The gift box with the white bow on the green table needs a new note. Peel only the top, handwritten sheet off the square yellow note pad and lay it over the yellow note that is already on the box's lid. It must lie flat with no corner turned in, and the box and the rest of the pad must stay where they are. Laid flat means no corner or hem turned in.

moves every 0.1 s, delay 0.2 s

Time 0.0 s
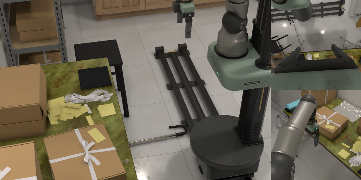C538 R544731638500600500517500401110e606669704

hold
B500505500
B500518500
B500534500
B500545500
B500547500
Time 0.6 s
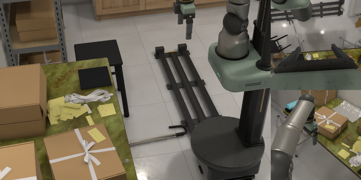C538 R545731633500600500517500401110e606669701

B500540500
B500526500
B500510500
hold
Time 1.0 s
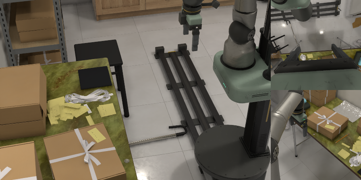C538 R548731614500600500517500401110e610669682

hold
hold
hold
R499501500500499500494
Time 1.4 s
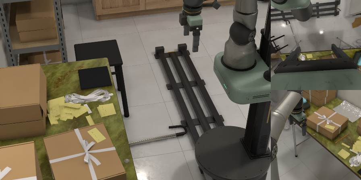C538 R548731613500600500517500401110e610669679

R491505501500496500500
R481511503500492500488
R470518504500488500500
R462524505500484500487
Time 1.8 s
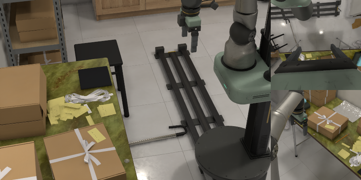C538 R545733614500600500521500402092e609669679

R457527505500482500500
R457527505500481501487
R458527506500482501500
R457528506500482500488
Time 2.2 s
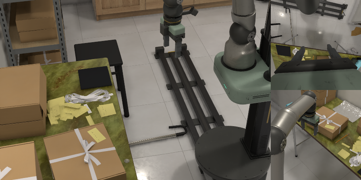C538 R529743617501600500545500411067e599670673

R457529506500481500500
R458529505499481501487
R460529505499482501500
R460530505500482501481
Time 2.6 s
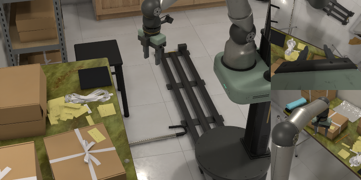C538 R510756620501600500569500427042e585675668

R460531505500482501500
R461532505500482500500
R461533505500481500500
R462534505500481501500
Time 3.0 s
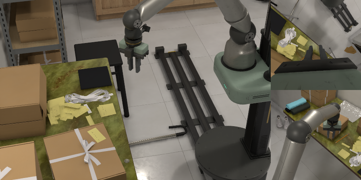C538 R489771623501600500588499453022e565686664

R463534505500482501500
R464536505500482501500
R466538504500482501500
R469539504500482500500
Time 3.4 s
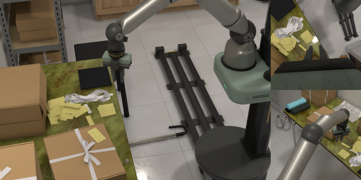C538 R475785626500600500597500477022e553695664

R472541503500481500500
R474543503499482501500
R481542502499483501500
R487538501500486501500
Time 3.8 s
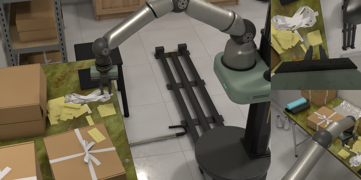C538 R461803628501600500600499506022e539711664

R493528500500492501500
R497519500
R499509500
hold
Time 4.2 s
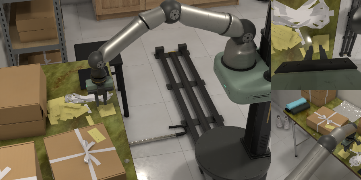C538 R456818629500600500597500523022e532724664

hold
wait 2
R500502500
R500504499
R500505499
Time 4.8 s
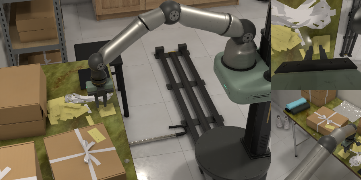C538 R456820629500600500597500522022e532725664

R500505499
R500504499
R499504499
R499504499
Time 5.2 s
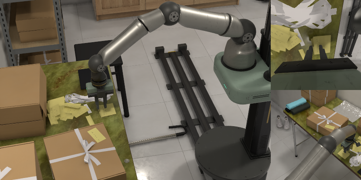C538 R456822629500600500597500522022e531726663

R500505499
R500505500
R500504500
R500504500
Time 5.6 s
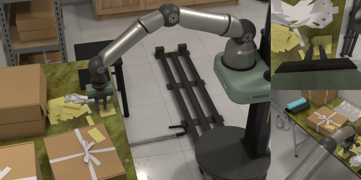C538 R456823628500600500597500522022e531727663

R500504500
R500504500
R500504500
R500506500
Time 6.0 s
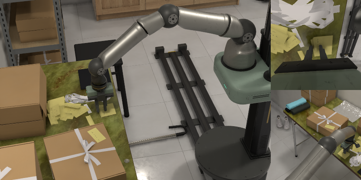C538 R456825628500600500597500522022e530728663

R500500500
hold
hold
hold
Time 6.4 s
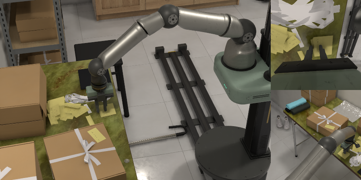C538 R456825628500600500597500522022e530728663

hold
hold
R500500501
R500500501500500500478
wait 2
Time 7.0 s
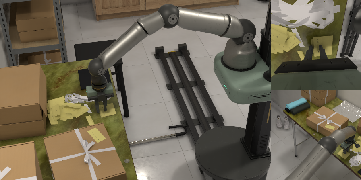C538 R456825628500600500597500522022e530728663

hold
R500500500
R501497500
R501493500
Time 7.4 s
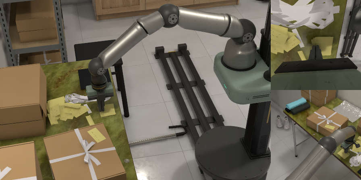C538 R456825628500600500597500522001e530728663

R503486500
R504479501
R504473501
R503471501
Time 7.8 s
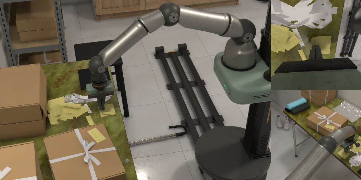C538 R457822628500600500597500522001e531725663

R502475500
R500481500
R500490500
hold
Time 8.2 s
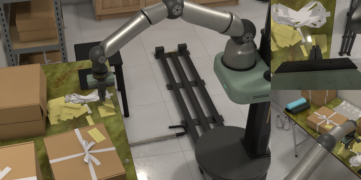C538 R458810629499600500597501522001e535718664

hold
hold
hold
hold
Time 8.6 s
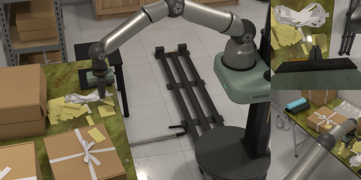C538 R458807629500600500597500522001e535717665

hold
R500496498500506500500
R500492497500514499500
R501486493500523499500
R501483490500531499500
R502481485500537497500
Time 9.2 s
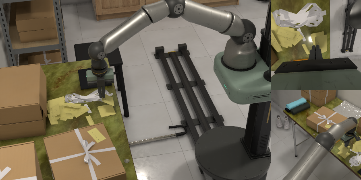C538 R458805628501600500600499507001e536717664

R501482481499540496500
R502484478498540495500
R503485475497541495500
R503488472496541495500
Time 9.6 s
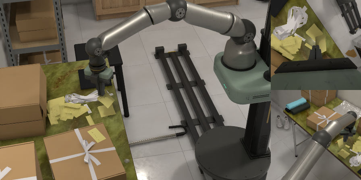C538 R458796620504600497588495452001e537718658

R503490470494540495500
R503492469493540496500
R503494468492540497500
R504496465490540498500
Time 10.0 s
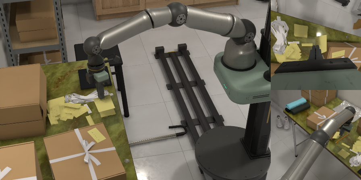C538 R459791607506599486542484411001e537721653

R503497466490540499500
R503500466490540501500
R503503465490540503500
R503506467491539504500
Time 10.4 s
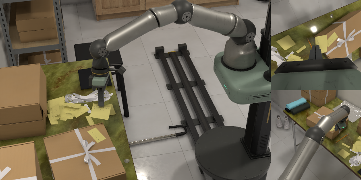C538 R460790592495596471483471406001e541716650

R503511469493538504500
R503515474495534503500
R503519480498527502500
R501519487500516502500
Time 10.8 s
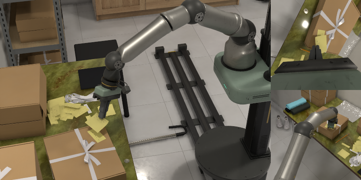C538 R461793578471591470436458435001e551711639

R501517492500506501500
R501513498
R500509500
R501507500
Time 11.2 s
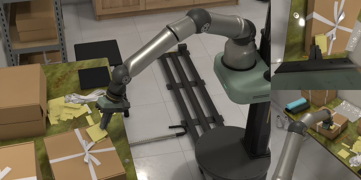C538 R461801573464590476425457450001e556716629

R500505500
R500502500
hold
hold
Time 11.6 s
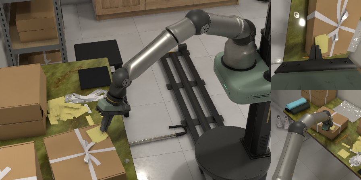C538 R461804573464590476425457450001e555717629

R500500500500501500512
hold
hold
hold
R501500500
